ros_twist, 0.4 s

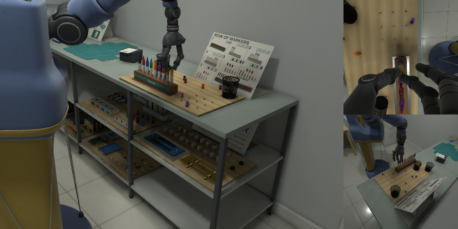R 343 -678 961, -5 -5 -100, -51 86 -2, 15, tips 0 -10 177, 15 45 178, -15 9 177. Base. Camera -1261 -479 1462, 90 -11 -43, -11 -99 4

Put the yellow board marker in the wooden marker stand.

twist: {linear: {x: 0.000, y: 0.001, z: -0.001}, angular: {x: 0.00, y: 0.00, z: 0.00}}
gripper: {position: 0.015}
thumb: {thumb_x: 0.000, thumb_y: -0.009, thumb_z: -0.003}
index: {index_x: 0.000, index_y: 0.000, index_z: 0.000}
middle: {middle_x: 0.000, middle_y: 0.008, middle_z: 0.005}
cmd_vel: {linear: {x: 0.000, y: 0.000}, angular: {z: 0.000}}
